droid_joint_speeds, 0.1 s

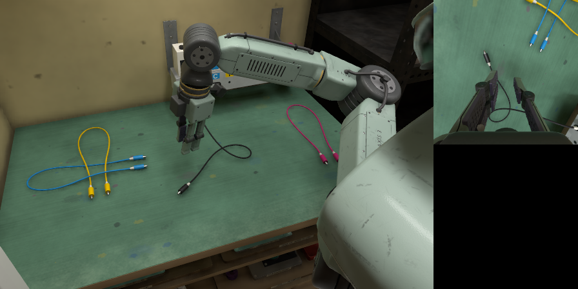R joints 61 102 -67 115 104 -96 -32, 674 8 121, 18 9 -98, 98 -2 18, 29. Torso joints 591. Base. Camera 128 339 628, 61 -47 -63, -61 -79 0

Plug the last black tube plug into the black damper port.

[-0.12, -0.26, -0.15, -0.04, 0.27, -0.11, -0.65, 0.76, 0.005, 0.000, 0.000, 0.00]
